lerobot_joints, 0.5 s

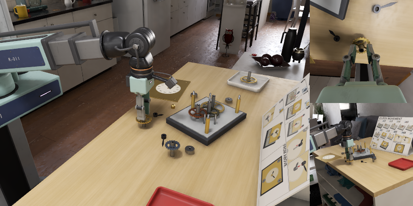R joints -14 99 64 64 0 -99 4, 612 143 54, 0 0 -100, 18 -98 0, 27. Torso joints 558. Base. Camera 996 -444 489, -44 75 -50, 87 50 -1
{"j1.pos": -14.3, "j2.pos": 99.2, "j3.pos": 63.6, "j4.pos": 63.7, "j5.pos": -0.2, "j6.pos": -99.3, "j7.pos": 4.1, "grip.pos": 28, "t1.pos": 557.5, "forward.pos": 0.0, "left.pos": 0.0, "turn_left.pos": 0.0}

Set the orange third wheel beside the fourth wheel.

{"j1.pos": -16.0, "j2.pos": 102.8, "j3.pos": 96.9, "j4.pos": 96.9, "j5.pos": -0.2, "j6.pos": -102.9, "j7.pos": 5.8, "grip.pos": 28, "t1.pos": 557.5, "forward.pos": 0.0, "left.pos": -0.2, "turn_left.pos": 0.0}
